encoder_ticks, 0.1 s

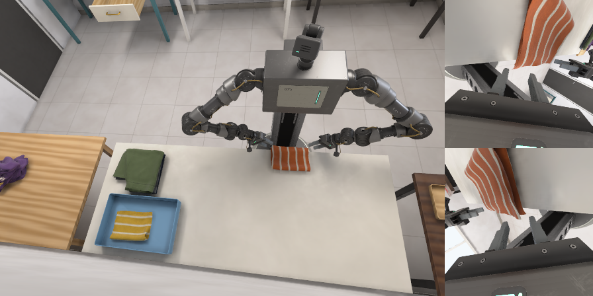R joints 45 55 -121 132 -1 -24 -65, 183 -133 840, -1 72 -70, 1 -70 -72, 43. L joints 28 60 -98 133 -11 -24 -66, 177 139 839, 1 -72 -70, 2 -70 72, 42. Torso joints 820. Base. Camera 879 -155 2270, -41 -16 -90, -13 98 -12
2561,2677,674,3554,2034,1774,1311,43,2364,2728,928,3558,1918,1774,1292,42,820,0,0,2048

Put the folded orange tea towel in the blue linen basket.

2553,2667,676,3546,2039,1771,1308,43,2361,2720,929,3552,1919,1772,1291,42,820,0,0,2048
